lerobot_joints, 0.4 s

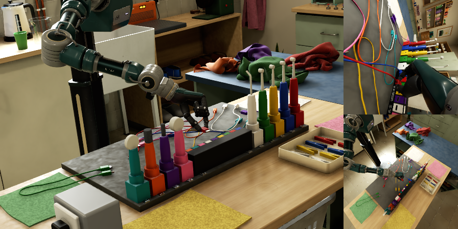R joints 36 69 -55 86 81 -20 -57, 598 -389 88, 49 -30 -82, 59 81 6, 4, tips 14 33 124, 16 58 125, 6 45 63, -10 43 56, -22 42 51. Torso joints 780. Base. Camera 1229 -1848 710, -42 84 -34, 90 42 -8
{"j1.pos": 35.8, "j2.pos": 68.9, "j3.pos": -55.2, "j4.pos": 86.5, "j5.pos": 81.1, "j6.pos": -20.4, "j7.pos": -56.8, "grip.pos": 4, "thumb_x.pos": 14.2, "thumb_y.pos": 32.7, "thumb_z.pos": 124.5, "index_x.pos": 15.8, "index_y.pos": 58.1, "index_z.pos": 125.4, "middle_x.pos": 6.1, "middle_y.pos": 45.1, "middle_z.pos": 63.0, "ring_x.pos": -10.0, "ring_y.pos": 43.2, "ring_z.pos": 55.8, "little_x.pos": -21.9, "little_y.pos": 41.9, "little_z.pos": 50.9, "t1.pos": 780.0, "forward.pos": 0.0, "left.pos": 0.0, "turn_left.pos": 0.0}

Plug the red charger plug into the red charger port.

{"j1.pos": 37.5, "j2.pos": 58.1, "j3.pos": -48.8, "j4.pos": 70.8, "j5.pos": 108.1, "j6.pos": -33.0, "j7.pos": -98.5, "grip.pos": 0, "thumb_x.pos": 19.6, "thumb_y.pos": 62.4, "thumb_z.pos": 112.0, "index_x.pos": 21.7, "index_y.pos": 30.3, "index_z.pos": 111.5, "middle_x.pos": 6.1, "middle_y.pos": 45.2, "middle_z.pos": 63.0, "ring_x.pos": -10.1, "ring_y.pos": 43.5, "ring_z.pos": 55.6, "little_x.pos": -21.5, "little_y.pos": 41.9, "little_z.pos": 50.9, "t1.pos": 780.0, "forward.pos": 0.0, "left.pos": 0.0, "turn_left.pos": 0.0}
